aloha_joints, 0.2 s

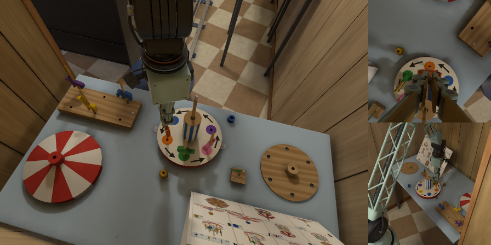R joints -22 39 111 0 30 -98, 697 264 190, 0 0 -100, -86 -50 0, 6. Torso joints 150. Camera 994 367 733, -48 -8 -88, -25 97 5
[-0.377, 0.682, 1.939, -0.003, 0.520, -1.716, 0.04, 0.150]

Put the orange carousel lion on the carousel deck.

[-0.377, 0.691, 1.937, -0.003, 0.512, -1.717, 0.00, 0.150]
